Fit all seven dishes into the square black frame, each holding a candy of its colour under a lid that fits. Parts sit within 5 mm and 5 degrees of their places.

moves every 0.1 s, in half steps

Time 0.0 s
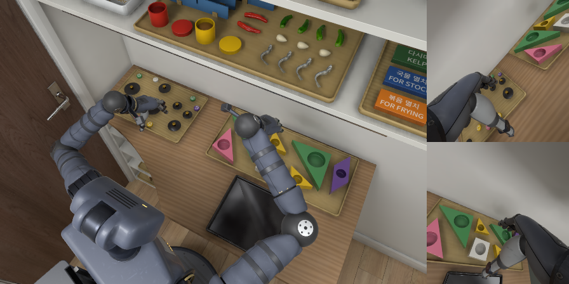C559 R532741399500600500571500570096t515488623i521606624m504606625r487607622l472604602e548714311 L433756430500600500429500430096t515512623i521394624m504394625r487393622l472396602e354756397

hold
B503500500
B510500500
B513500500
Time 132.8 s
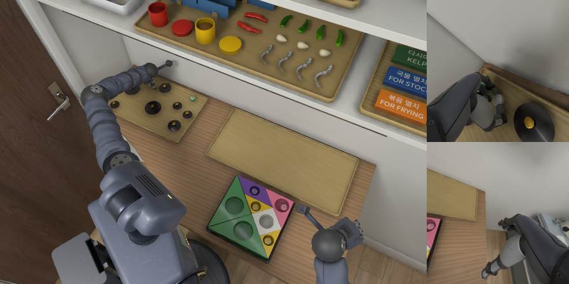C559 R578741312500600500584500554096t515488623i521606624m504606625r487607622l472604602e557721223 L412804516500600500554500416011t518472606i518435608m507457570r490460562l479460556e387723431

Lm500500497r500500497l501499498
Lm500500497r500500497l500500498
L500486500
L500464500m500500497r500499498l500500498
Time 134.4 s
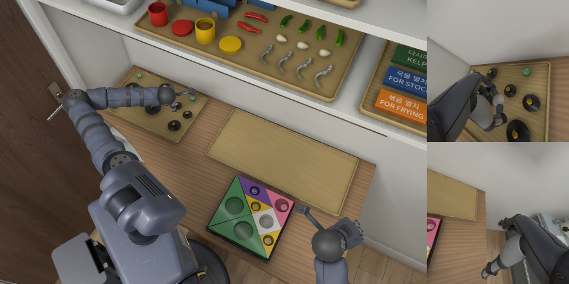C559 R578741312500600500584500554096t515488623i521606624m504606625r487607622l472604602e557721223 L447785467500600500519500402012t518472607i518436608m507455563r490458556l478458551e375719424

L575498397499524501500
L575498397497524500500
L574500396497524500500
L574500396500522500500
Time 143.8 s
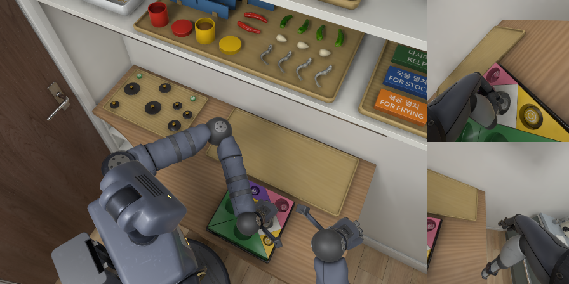C559 R578741312500600500584500554096t515488623i521606624m504606625r487607622l472604602e557721223 L538796342500600500433500426000t521456580i517453624m506457574r490460566l477461559e495728396

L497488500
L499466501
L499450501i500501500e499470507
L500464500e500476503
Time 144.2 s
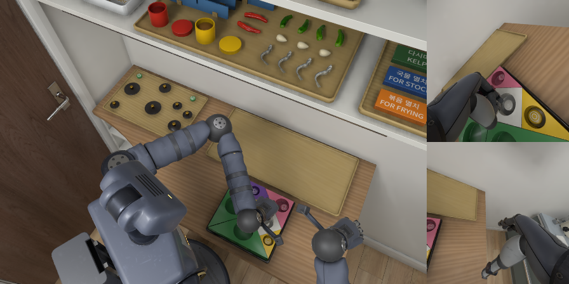C559 R578741312500600500584500554096t515488623i521606624m504606625r487607622l472604602e557720223 L538788342500600500433500426000t521456580i517451625m506457574r490460566l477461559e495724397

L499488499e501490499
hold
hold
L518500518
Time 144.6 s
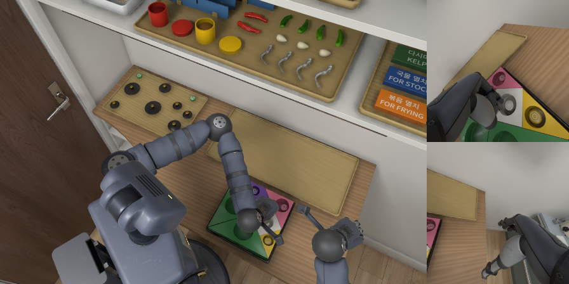C559 R578741312500600500584500554096t515488623i521606624m504606625r487607622l472604602e557721223 L538788342500600500433500426000t521456580i517453624m506457574r490460566l477461559e495723397

L538500538
L553500554
L561500558e487490521
L552500550e490492516
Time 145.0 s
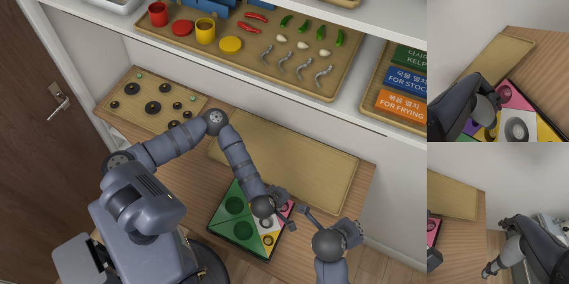C559 R578741312500600500584500554096t515488623i521606624m504606625r487607622l472604602e557721223 L550788354500600500433500426000t521456580i517453624m506457574r490460566l477461559e492722402

L537500537e494498508
L518500518e496496507
Le500500500
hold
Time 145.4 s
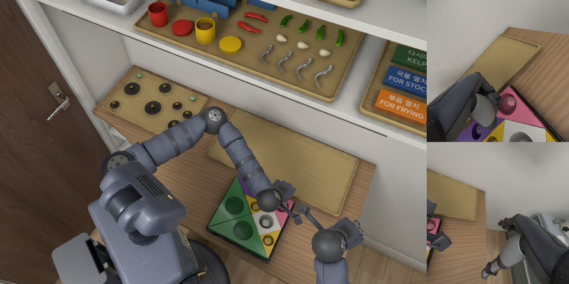C559 R578741312500600500584500554096t515488623i521606624m504606625r487607622l472604602e557721223 L553788357500600500433500426000t521456580i517453624m506457574r490460566l477461559e492721403

hold
L506514497
L511528497
L513534496
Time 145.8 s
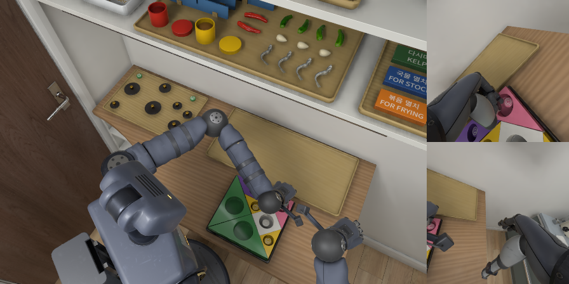C559 R578741312500600500584500554096t515488623i521606624m504606625r487607622l472604602e557721223 L555792357500600500433500426000t521456580i517453624m506457574r490460566l477461559e492723402

L511532494
L506522497
L501514499
hold
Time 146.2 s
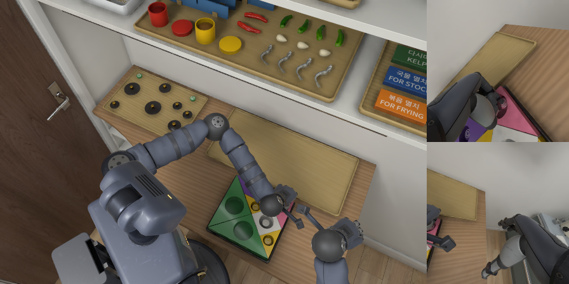C559 R578741312500600500584500554096t515488623i521606624m504606625r487607622l472604602e557721223 L556796356500600500433500426000t521456580i517454624m506457574r490460566l477461559e493726400

L499504501
L494504503i500498501
L489504503
L486504506i499497501
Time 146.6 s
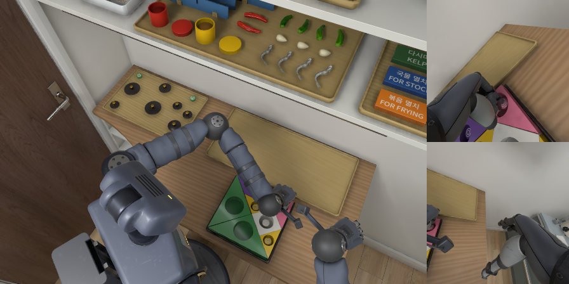C559 R578741312500600500584500554096t515488623i521606624m504606625r487607622l472604602e557721223 L555796356500600500433500426000t521456580i518454624m506457574r490460566l477461559e493726401

L486504506
L490504504
Li499497501
L499498501
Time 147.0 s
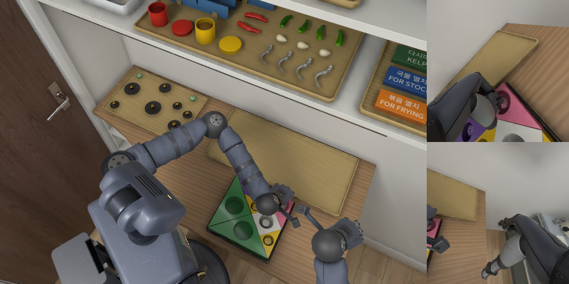C559 R578741312500600500584500554096t515488623i521606624m504606625r487607622l472604602e557721223 L553796357500600500433500426000t521456580i517453624m506457574r490460566l477461559e492726402

L499488501e500484503
L500466500
L499450499i500501500
L500462500
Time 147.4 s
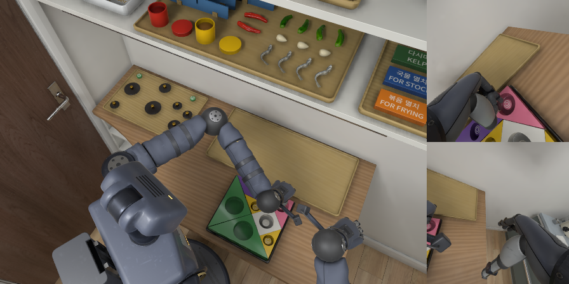C559 R578741312500600500584500554096t515488623i521606624m504606625r487607622l472604602e557721223 L553788357500600500433500426000t521456580i517451625m506457574r490460566l477461559e492722403

hold
Li500501500
hold
hold
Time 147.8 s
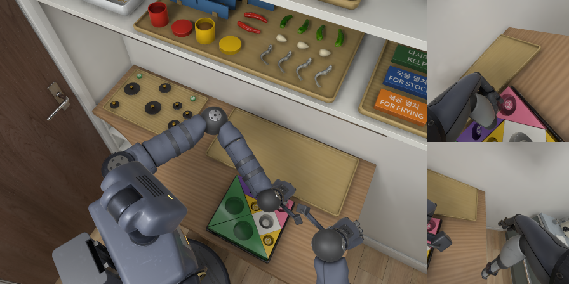C559 R578741312500600500584500554096t515488623i521606624m504606625r487607622l472604602e557721223 L553788357500600500433500426000t521456580i517453624m506457574r490460566l477461559e492721403

Lt500500508i499491502
Lt498509530i497472505
Lt495533543i496453502l501500500
Lt495551534i499453498
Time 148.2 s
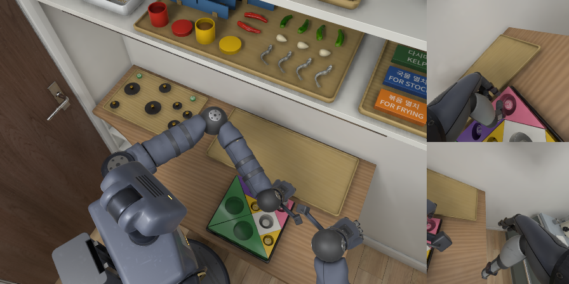C559 R578741312500600500584500554096t515488623i521606624m504606625r487607622l472604602e557721223 L553788357500600500433500426020t518473618i514419629m506457574r490460566l478461559e492721403

Lt496546515i500466495
Lt498528500i501483496l501500500
Lt499511497
Lt500505499
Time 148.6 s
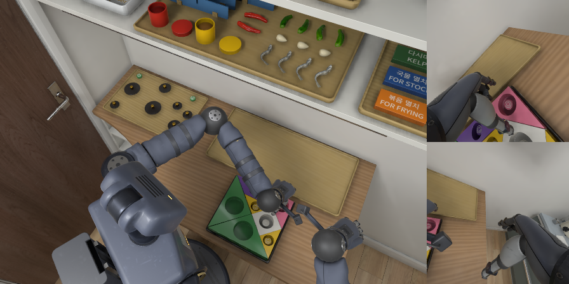C559 R578741312500600500584500554096t515488623i521606624m504606625r487607622l472604602e557721223 L553788357500600500433500426070t515511623i515395624m506457574r490460566l479461559e492721403

hold
hold
L483496523499494499500t500490501i500504501
L466492548497486497500t500482502i500512502
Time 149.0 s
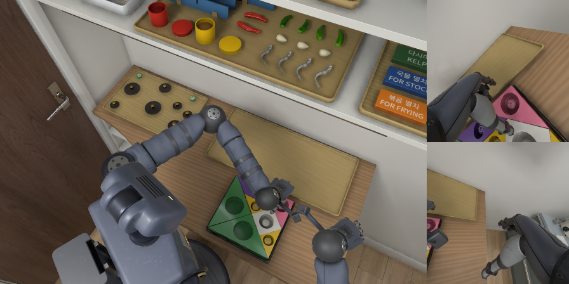C559 R578741312500600500584500554096t515488623i521606624m504606625r487607622l472604602e557721223 L551787360501600500436500424065t515507624i515398625m506457574r490460566l479461559e490721405

L450490575497480494500i500512501e453492558
L439490592497476494500t500487500i500513500e437486570
L430490600497472494500t500489500i500511500e425488575
L427490603497470494500t500489500i500512500e415494570
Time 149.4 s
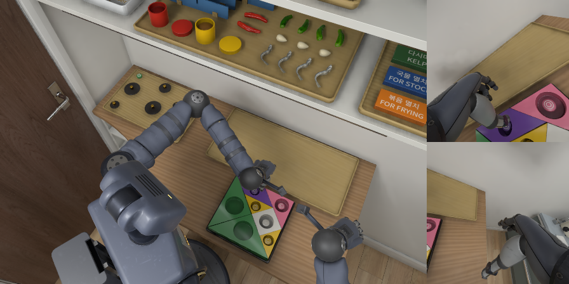C559 R578741312500600500584500554096t515488623i521606624m504606625r487607622l472604602e557721223 L538785380506600498451501413039t515490624i515414625m506457574r490460566l479461559e477719419

L427490606497470494500t500489500i500512500e408494566
L427492606497470494500t500490500i500511500e402498560
L427494606499470493500t500499500i500502500e398498550
L427498606499470493500t500495499i500507499m500500498r500500498l500500498e397500543
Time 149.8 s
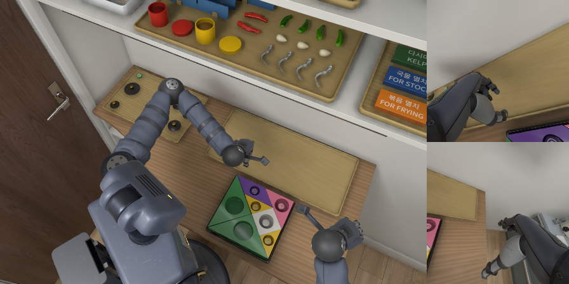C559 R578742312500600500584500554096t515488623i521606624m504606625r487607622l472604602e557721223 L522784403512599498472501404025t515481625i515424626m506457574r490460566l479461559e455718433

L429498604500470494500t500497500i500504500m499500500r499500500l500500501e395498533
L427500603500472494500t500497499i500505499m500500499r500500499l501500500e395500525
L427504603500472494500t500499500i500501500m500500501r500500501l500500501e391502518
L429504604501470493500t500498500i500503500e395504511
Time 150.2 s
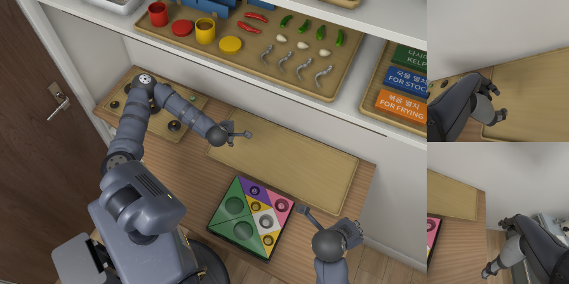C559 R578741312500600500584500554096t515488623i521606624m504606625r487607622l472604602e557720222 L506784426517599501494502400020t515478624i515429625m506457573r490460566l479461559e431718439

L429504604501470493500t500500501i500500501e398504502
L427506603501470493500t500497500i500503500e407504497
L427508603501470493500t500501500i500499500e412504491
L427510603501470493500e422504487
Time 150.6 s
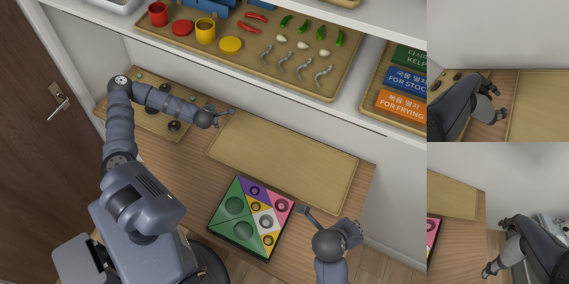C559 R578741312500600500584500554096t515488623i521606624m504606625r487607622l472604602e557721223 L491785449522597506517502401018t515476624i515430625m506457574r490460566l478461559e410719438

L429512604504470493500
L430514603504470493500
L429516601503470494500
L430516600503472494500
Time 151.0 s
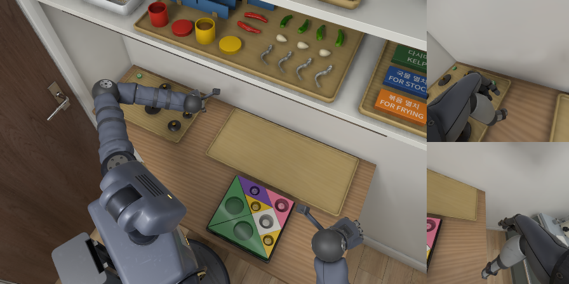C559 R578741312500600500584500554096t515488623i521606624m504606625r487607622l472604602e557721223 L475789472525596513538502408020t515478624i515429625m506457574r490460566l478461559e397721435

L436516594506474494500
L443516585506476494500
L456512563504480496500
L469508542503486497500
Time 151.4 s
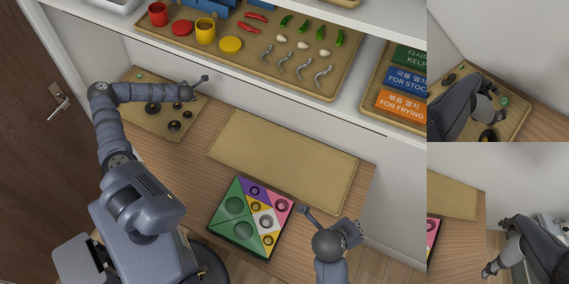C559 R578741312500600500584500554096t515488623i521606624m504606625r487607622l472604602e557721223 L464792489526595520553503415020t515478624i515429625m506457574r490460566l478461559e393722433

L484504521
hold
L500500500
hold
L501502499
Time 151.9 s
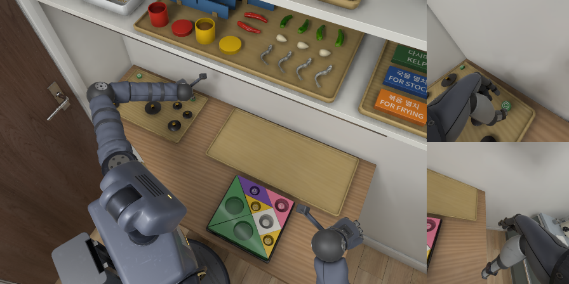C559 R578741312500600500584500554096t515488623i521606624m504606625r487607622l472604602e557721223 L463792490525595520554503416020t515478624i515429625m506457574r490460566l478461559e392722433

L504518499
L507536499e521500510
L508538503
L508528506
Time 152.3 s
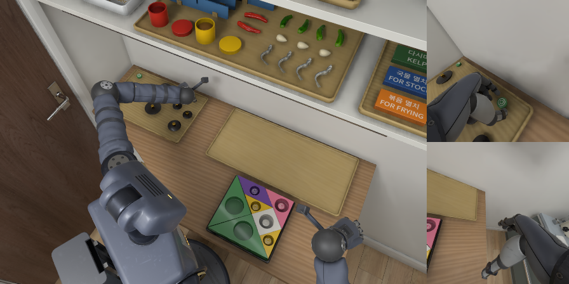C559 R578741312500600500584500554096t515488623i521606624m504606625r487607622l472604602e557721223 L464799491525595520554504416020t515478624i515429625m506457574r490460566l478461559e396722435

L504518501
L500506500
hold
hold
Lt500496500i500504500
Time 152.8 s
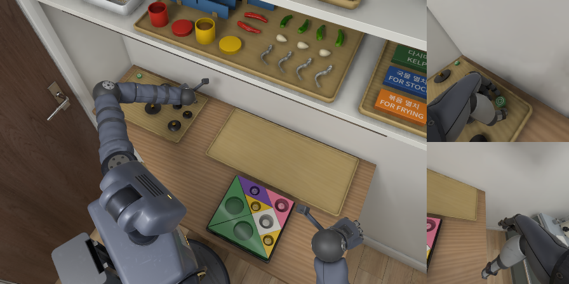C559 R578741312500600500584500554096t515488623i521606624m504606625r487607622l472604602e557721223 L464800491526595520554503416020t516478624i515429625m506457574r490460566l478461559e397723435

Li500505500
Lt500495500
Lt500495500i500505500
Lt499495500i500505500
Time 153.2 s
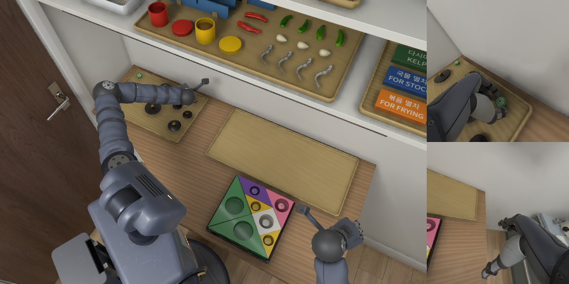C559 R578741312500600500584500554096t515488623i521606624m504606625r487607622l472604602e557721223 L464800491526595520554503416013t516474625i515434626m506457574r490460566l478461559e397723435

Lt499495500i500505500
Lt500498499i500502499
Lt500495498i500504498m500500498r500500498l501500499
Lm500500497r500500497l501500498
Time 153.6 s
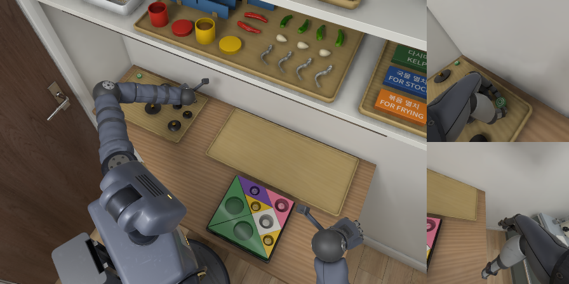C559 R578741312500600500584500554096t515488623i521606624m504606625r487607622l472604602e557721223 L464800491526595520554503416012t516474624i515436625m506456573r490460565l479461559e397723435

Lt500494499i501505499m500500497l501500497
Lm500500497r500500497
hold
Li500504499m500500498r500499498l500499499
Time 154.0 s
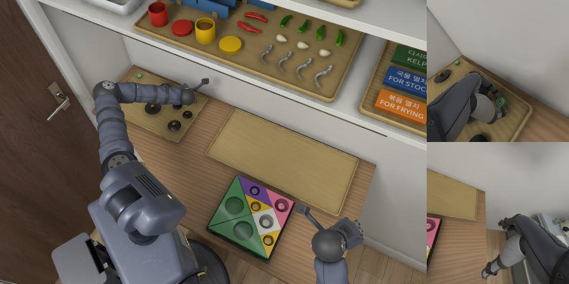C559 R578741312500600500584500554096t515488623i521606624m504606625r487607622l472604602e557721223 L464800491525595520554503416012t516474624i516437625m506456570r490460562l479461556e397723435

L500498500
L497478497
L494454494
L499438484500506500500
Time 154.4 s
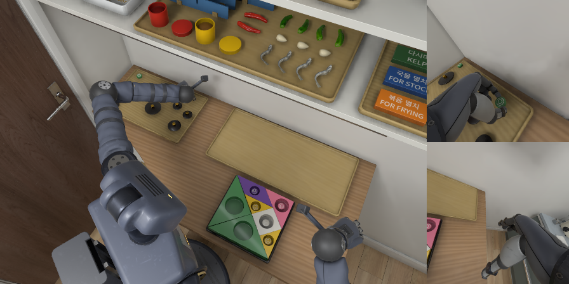C559 R578741313500600500584500554096t515488623i521606624m504606625r487607622l472604602e557721223 L464794490525595520554503416012t516473624i515436625m506456569r490459561l479460556e394722434

L507436470500518500500
L519454442500536500500
L529474415500552500500
L534484401500562500500
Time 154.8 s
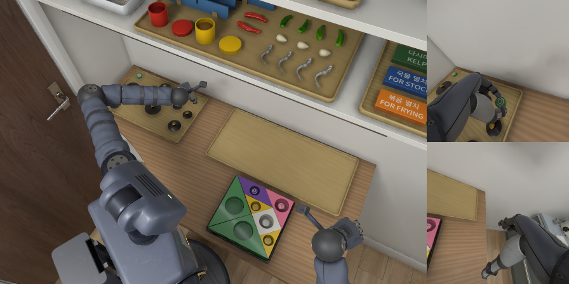C559 R578741312500600500584500554096t515488623i521606624m504606625r487607622l472604602e557721223 L469785475530595512526504404012t516473624i515436625m506456569r490459561l479460556e385721430

L536486397499566499500
L536488394499566499500
L537488393500566500500
L539492394499566501500
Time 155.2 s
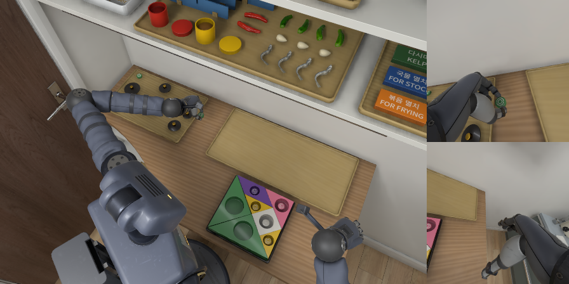C559 R578741312500600500584500554096t515488623i521606624m504606625r487607622l472604602e557721223 L477782451532595496477504403012t516473624i515436625m506456569r490459561l479460556e377720425

L537494396497566500500
L537496396499566499500
L539498394499566499500
L539500394499566499500
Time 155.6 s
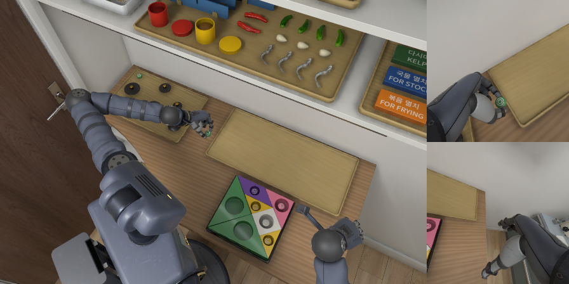C559 R578741312500600500584500554096t515488623i521606624m504606625r487607622l472604602e557721223 L485781428526595481433503426012t516473624i515436625m506456569r490459561l479460556e376720425

L539502394497566500500
L540504393499566501500
L542506394500566500500
L542508394499566499500
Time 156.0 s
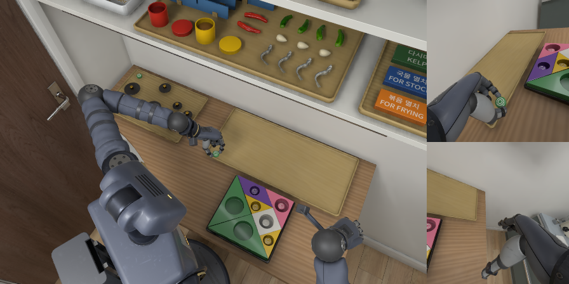C559 R578741312500600500584500554096t515488623i521606624m504606625r487607622l472604602e557721223 L493782404513595471406503467012t516473624i515436625m506456569r490459561l479460556e385721430

L540510393499566499500e586498539
L540512393500566500500e603490539
L539512394500564500500e613494532
L539516391500564500500e624502523
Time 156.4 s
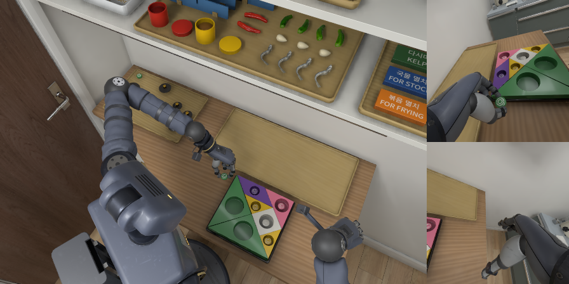C559 R578741312500600500584500554096t515488623i521606624m504606625r487607622l472604602e557721223 L501785380498595468401503516012t516473624i515436625m506456569r490459561l479460556e407721438

L539516394499564499500e631502513
L534516407499558499500
L529514421500548500500
L522512439500536500500
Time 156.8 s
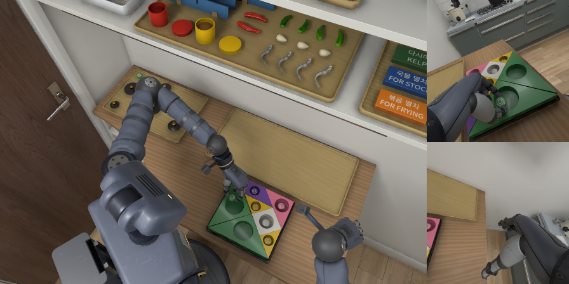C559 R578741312500600500584500554096t515488623i521606624m504606625r487607622l472604602e557721223 L508789361485595471416503554012t516473624i515436625m506456569r490459561l479460556e434722438

L514508458499524499500
L507504479499512499500
hold
hold
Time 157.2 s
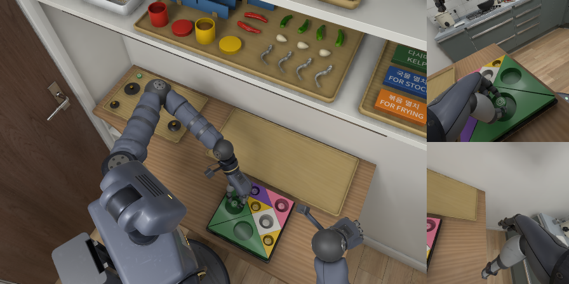C559 R578741312500600500584500554096t515488623i521606624m504606625r487607622l472604602e557721223 L509789357483594472420503560012t516473624i515436625m506456569r490459561l479460556e442724437

hold
L499518501
L500536500
L500540500
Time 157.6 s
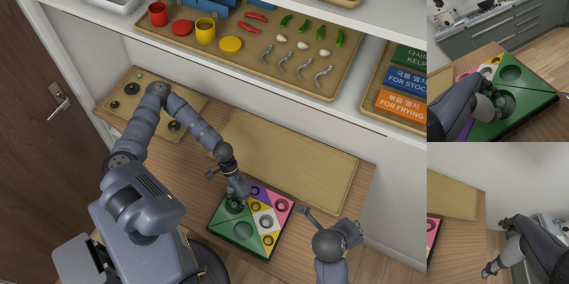C559 R578741312500600500584500554096t515488623i521606624m504606625r487607622l472604602e557721223 L509794357483594472420503560012t516473624i515436625m506456569r490459561l479460556e442726437

L500532500
L499518501501498499500
L500506500
L500500500
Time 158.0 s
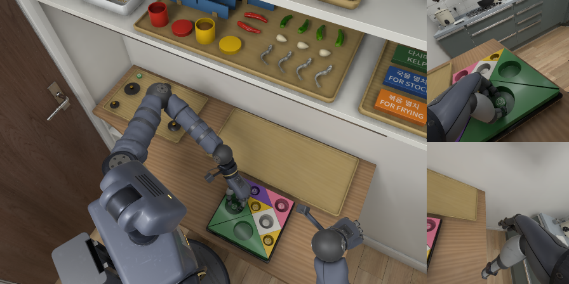C559 R578741312500600500584500554096t515488623i521606624m504606625r487607622l472604602e557721223 L509798357484595472420504560012t516473624i515436625m506456569r490459561l479460556e442728436

hold
Lt500496499i501503499l500500499
Lt500499500i500501500l500500499
Lt500501500i500499500l500500501
Lt500503500i500498500l500500501
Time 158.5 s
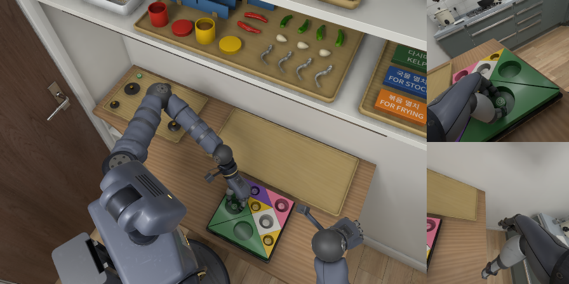C559 R578741312500600500584500554096t515488623i521606624m504606625r487607622l472604602e557721223 L509798357484595472420504560013t516473624i515435625m506456569r490459561l479460555e442728436

Lt500504500i500497500
Lt500505500i500496500
Lt500505500
Lt500506500
Lt499506500i499496500
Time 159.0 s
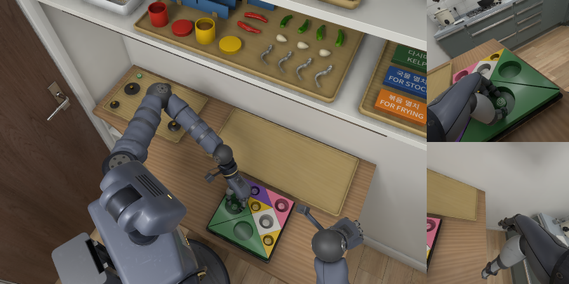C559 R578741312500600500584500554096t515488623i521606624m504606625r487607622l472604602e557721223 L509797357483595472420503560016t516476624i515433625m506456569r490459561l478460556e443728436

Lt499507500
hold
Lt499508501i499495501
L500498503t499509501i499494501
L501478507e497480503
L501456516500498500500t499509501i500494500e484470507
L484452535500486500500t499507501i501500500
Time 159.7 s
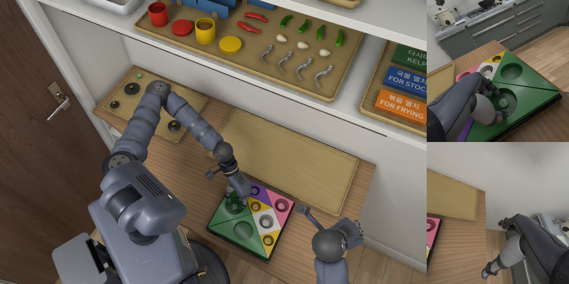C559 R578741312500600500584500554096t515488623i521606624m504606625r487607622l472604602e557721223 L510793359484595472419503559025t516482624i515427626m506456569r490459561l478460556e441725437

L463462556500470500500t499500500m500500501r500500501
L442476580500456500500t500495500i500502500m500500503r500500502l500500502
L430484597500448500500t500493500m500500504r500501503
L426490604500444500500t500495500m500500504r500501503
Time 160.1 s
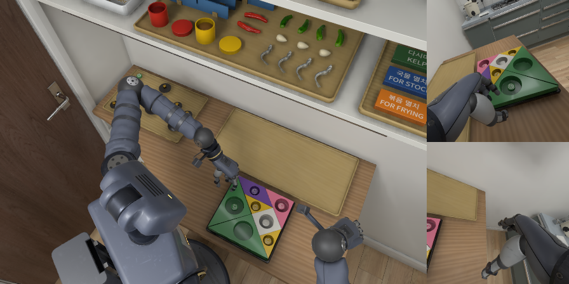C559 R578741312500600500584500554096t515488623i521606624m504606625r487607622l472604602e557721223 L499787375493595469405503532023t515480625i515428626m506457571r490459563l478460557e414721439

L426490604500444500500r500500502l500500501
L426492604499444501500r500500502
L426492604499442501500l501500501
L425494603501442501500e377500419
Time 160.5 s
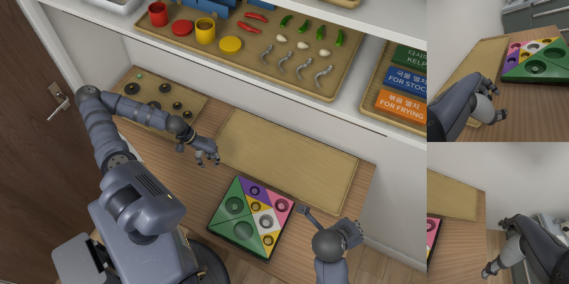C559 R578741312500600500584500554096t515488623i521606624m504606625r487607622l472604602e557721222 L483785398507594468401504489020t515478625i515429626m506457574r490460566l478460558e380721427

L425496603501442501500e392506416
L427496603500444500500l500501501e411506419
L426496604500444500500e431502425
L426498604501442501500e448504433
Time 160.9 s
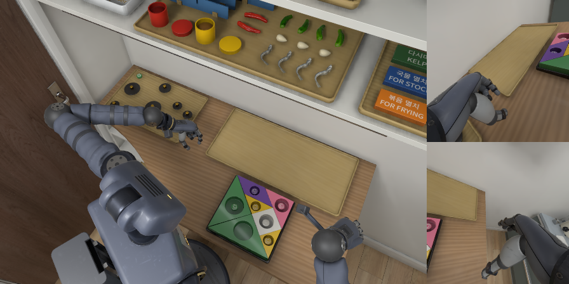C559 R578741312500600500584500554096t515488623i521606624m504606625r487607622l472604602e557721223 L467784421520594474415504448020t515478625i515429626m506457574r490460566l479461559e359722409

L427500603501442501500e456506442
L427500603501442501500e469514452
L427502603500442500500e476514462
L427502603500444500500e485514473
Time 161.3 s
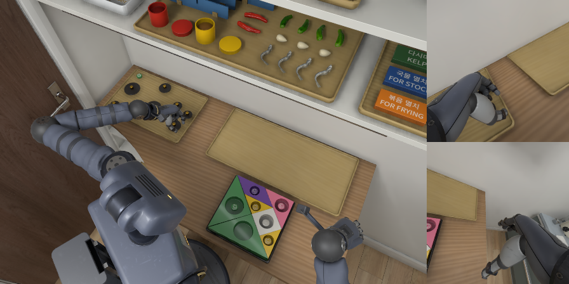C559 R578741312500600500584500554096t515488623i521606624m504606625r487607622l472604602e557721223 L451784444529594485445504417020t515478625i515429626m506457574r490460566l479461560e352724398

L429504601500444503500e494520486
L430504603501442501500e497518494
L429508601501442501500e504520504
L429508601501442501500
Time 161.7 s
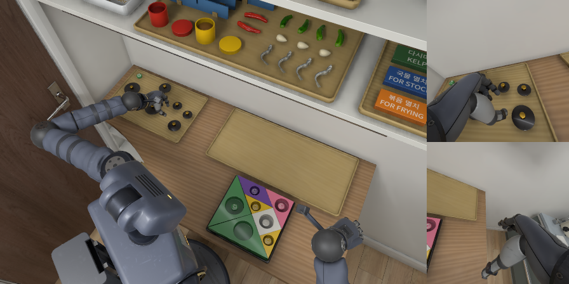C559 R578741312500600500584500554096t515488623i521606624m504606625r487607622l472604602e557721223 L435785466532595498485503401020t515478625i515429626m506457574r490460566l479461560e351728396

L432506601500442500500
L432510601500442500500e522510534
L433510603501442501500e529508544
L433510603501442501500e535502550
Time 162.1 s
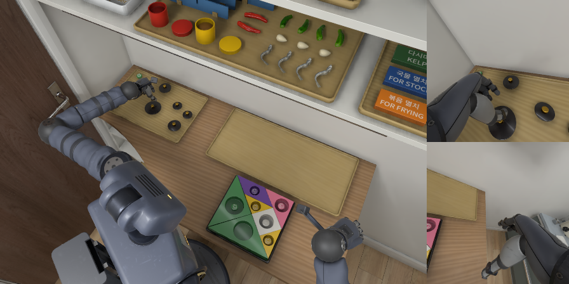C559 R578741312500600500584500554096t515488623i521606624m504606625r487607622l472604602e557721223 L420787489531594512529502404020t515478625i515429626m506457574r490460566l479461560e355730403

L433512603501444501500e544494558
L433514603501444501500e552486564
L436514600500444503500e562480568
L446510590501450501500e568474568
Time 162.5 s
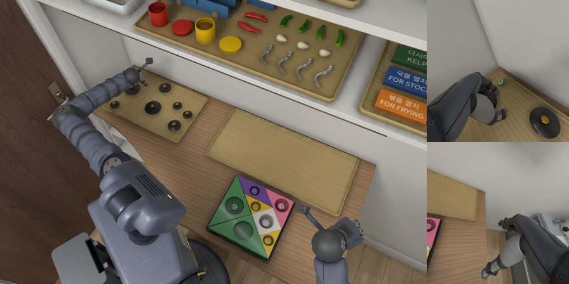C559 R578741312500600500584500554096t515488623i521606624m504606625r487607622l472604602e557721223 L404790512523595523566502425020t515478625i515429626m506457574r490460566l479461560e366727416

L454510576501458501500
L464508558500468503500
L477504539500478503500
L491502520501488501500
